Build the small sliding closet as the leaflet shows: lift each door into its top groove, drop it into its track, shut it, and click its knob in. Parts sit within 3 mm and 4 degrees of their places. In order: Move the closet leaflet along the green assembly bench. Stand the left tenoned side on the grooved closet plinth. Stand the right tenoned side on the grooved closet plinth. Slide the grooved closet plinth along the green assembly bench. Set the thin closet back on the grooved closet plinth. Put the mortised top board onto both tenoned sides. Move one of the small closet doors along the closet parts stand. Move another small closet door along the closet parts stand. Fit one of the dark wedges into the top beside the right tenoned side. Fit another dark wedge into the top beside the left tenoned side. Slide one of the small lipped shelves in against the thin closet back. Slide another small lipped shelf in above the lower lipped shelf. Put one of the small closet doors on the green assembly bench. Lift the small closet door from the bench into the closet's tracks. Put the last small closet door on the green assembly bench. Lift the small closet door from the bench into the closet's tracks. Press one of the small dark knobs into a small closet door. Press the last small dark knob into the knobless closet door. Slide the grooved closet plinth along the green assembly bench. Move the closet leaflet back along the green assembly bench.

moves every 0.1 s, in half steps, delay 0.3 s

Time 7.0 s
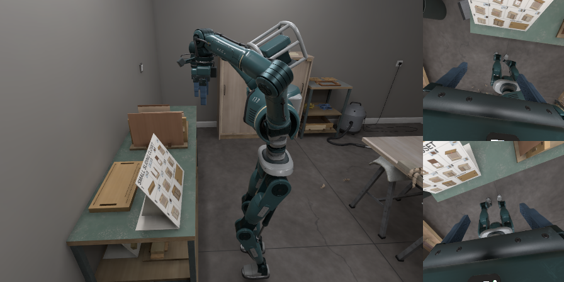C529 R483599543500600501504499600110e522556606 L494580463501600500504500600110e547547415

B500504501
B499509503
B499515505
B499521506
B498526508
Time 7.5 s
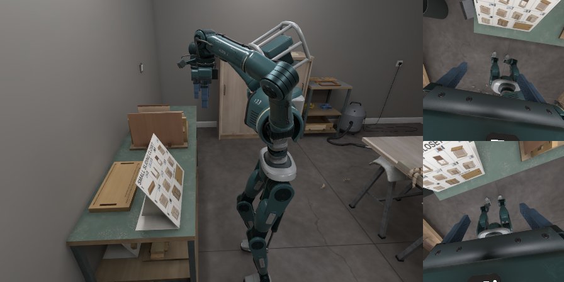C529 R483599538500600501503499600110e522556600 L495580458501600499503501600110e548547410

B498530509
B498533510
B498534510
B497534510
B497534510
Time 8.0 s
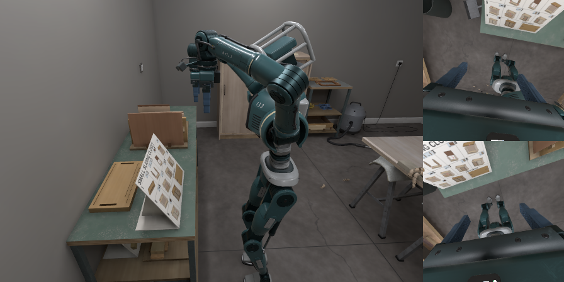C529 R483599523500600501501499600110e520556587 L497580444501600499501501600110e551547397

B498532510
B499529509
B499525508
B498520506
B499515504
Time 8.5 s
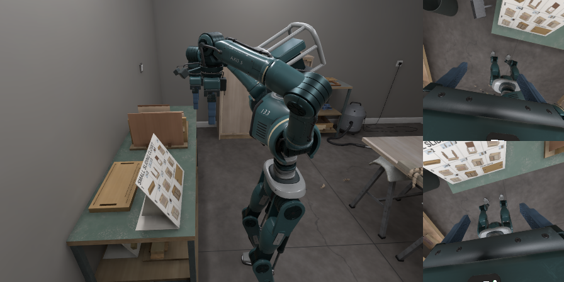C529 R483599500500600501497499600110e518556565 L501580421501600500497500600110e557547377

B499509503
B500504502
hold
hold
hold
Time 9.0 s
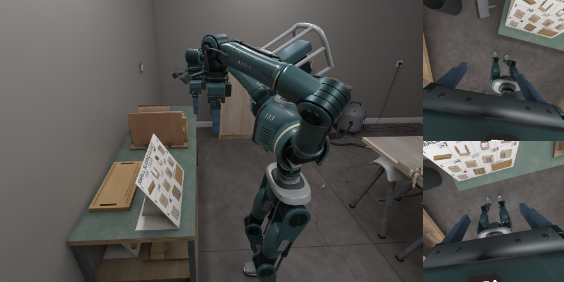C529 R484599487500600501494499600110e517556553 L503580409501600500495500600110e560547366

hold
hold
R506502544499500512500
R515506589499500524500
R519504607497500530500e563520610
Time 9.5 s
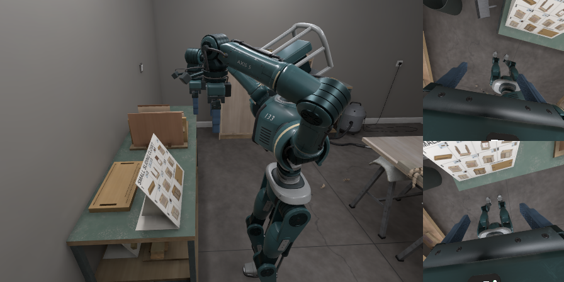C529 R484599487500600501494499600110e517556553 L503580409501600500495500600110e560547366

R520504605497500530500e571528604
R519504600500502529500e570542598
R517504600500502527500e572554592
R518504604500500529500e575568586
R520504605500500529500e577584579
